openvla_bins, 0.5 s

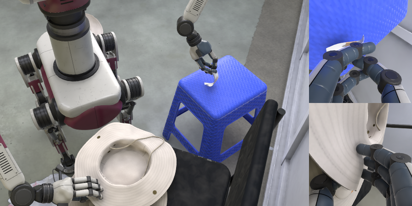R -188 290 1179, 89 8 45, 39 -66 -64, 0, tips 0 -6 143, 23 3 143, 0 12 147, -23 5 144. L 254 -147 1575, 55 72 42, 82 -38 -43, 0, tips 0 -4 142, 23 11 141, 0 -14 151, -23 11 141. Camera 1651, 1 -64 -77

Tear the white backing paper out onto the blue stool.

128 128 128 128 128 128 0 128 128 128 128 128 128 128 128 128 128 128 128 142 139 164 127 125 120 0 128 128 128 128 128 128 128 128 128 128 128 128
